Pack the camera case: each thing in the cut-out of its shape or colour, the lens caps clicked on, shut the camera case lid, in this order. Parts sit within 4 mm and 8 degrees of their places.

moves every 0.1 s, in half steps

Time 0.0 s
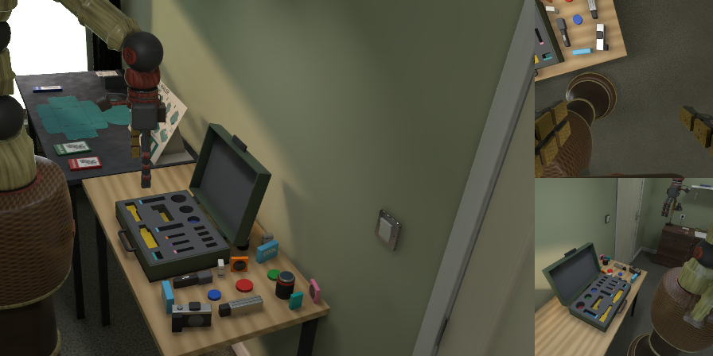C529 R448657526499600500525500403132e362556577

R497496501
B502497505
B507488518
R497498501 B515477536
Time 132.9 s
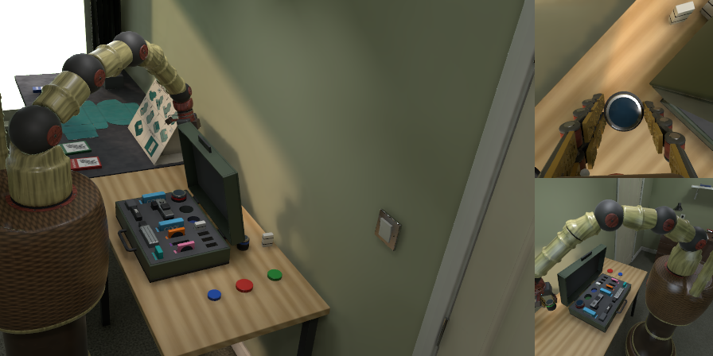C529 R456761747526596493474500404049e407630672

R413490428499476502500
R422492412497476501500
R431494404497476501500
R445494394499476502500
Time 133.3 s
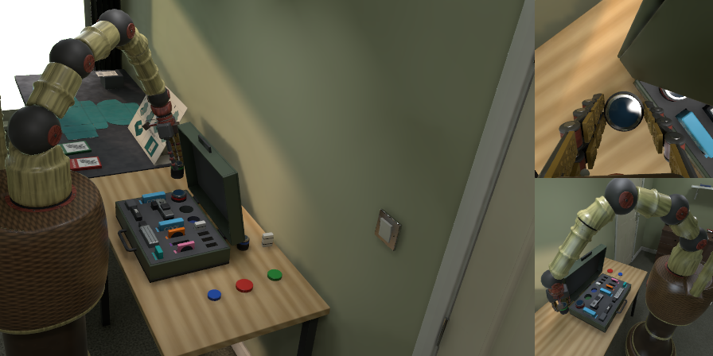C529 R439760731527596498491500400049e399613666

R464494388499478502500
R495492386497480501500
R523492390498480499500
R550496397498480499500
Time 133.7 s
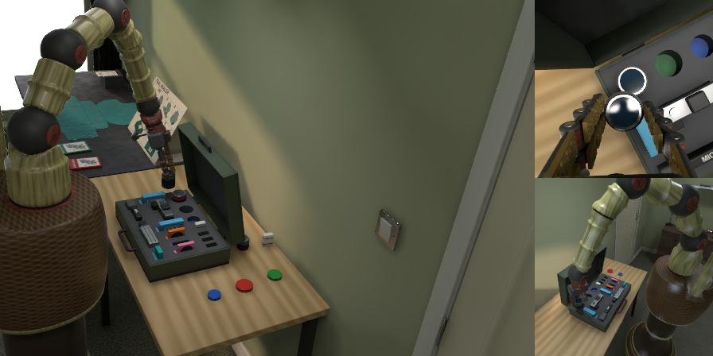C529 R436760709527596502507500400049e399602656

R565504404498482499500
R576518420498484499500
R578530438500486500500
R558538461500488500500
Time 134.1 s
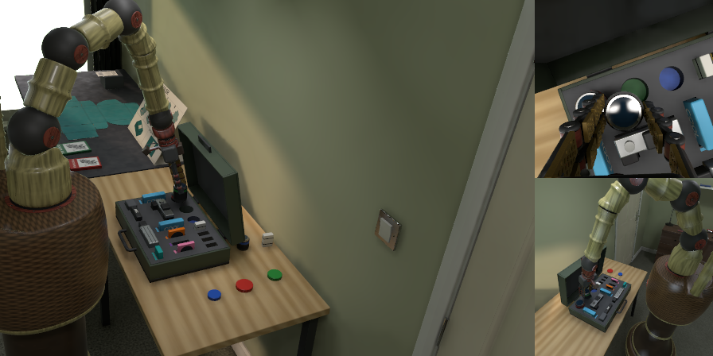C529 R451764693526597505519500402049e411602649

R533536478
R511520491
hold
R499494497501500498500
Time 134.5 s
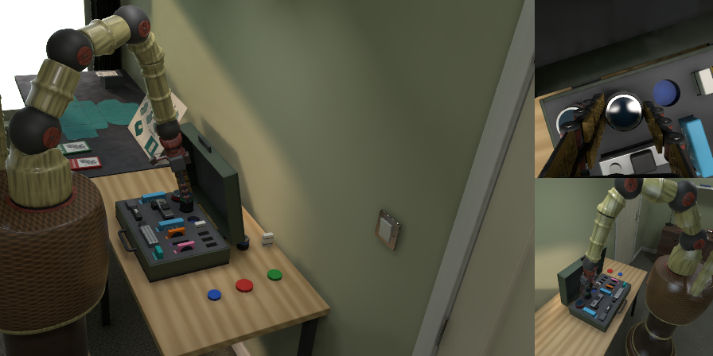C529 R456769691525597506522500402049e414607648

R498494495
hold
hold
R501498498
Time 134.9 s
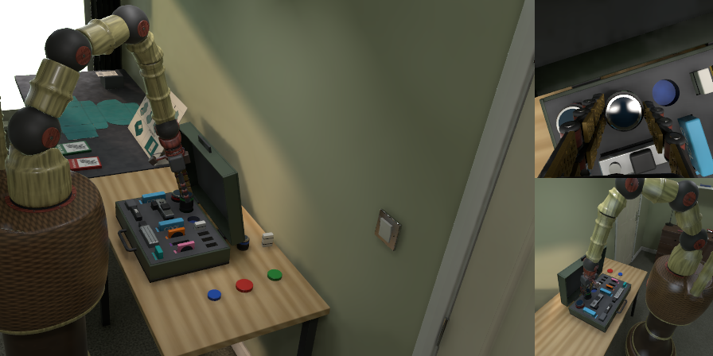C529 R455769691526596506522500402049e414607648

R501502498500498500500
R499506496
R499508496
R499508496
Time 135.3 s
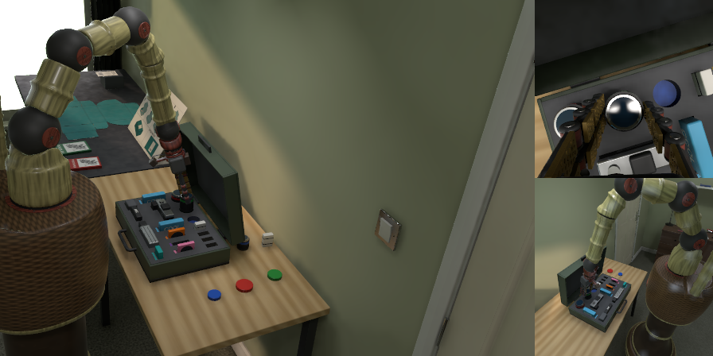C529 R456771690526596505523499403049e415608648

R499506497
R498506495
R498506495
R499506497
